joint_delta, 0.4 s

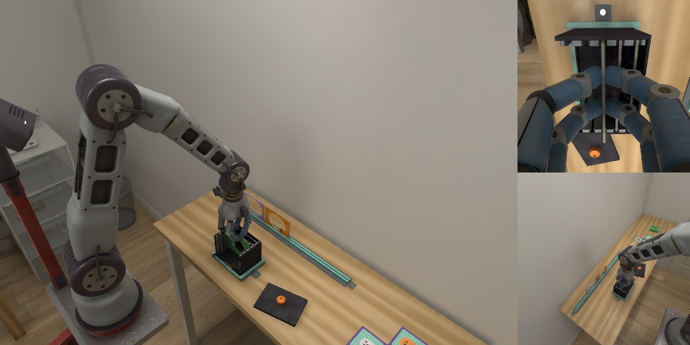R joints 12 13 129 1 38 -13, 682 -79 935, 0 1 -100, 100 2 0, 0, tips 18 -6 146, 18 6 146, -18 6 146, -18 -7 146. Torso joints 372. Camera 160 -731 1767, 56 59 -58, 72 -70 -1

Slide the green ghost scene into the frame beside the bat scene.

R500502502500495500500t500499500i500501500m500501500r500499500
